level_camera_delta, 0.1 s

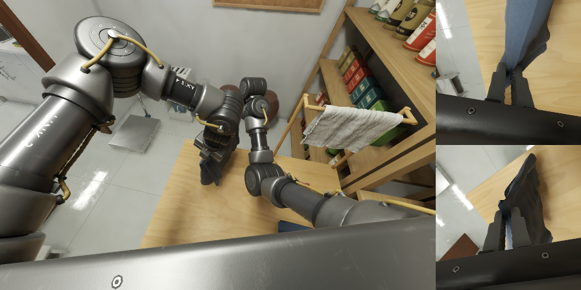R 74 535 515, -22 96 16, 81 27 -52, 10. L -45 537 326, -22 96 16, 81 27 -52, 10. Base. Head -6 54. Camera 1627, 0 81 58, 100 0 0

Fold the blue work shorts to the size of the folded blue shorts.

R508487501504511507495 L488486514504511507496 B500500500
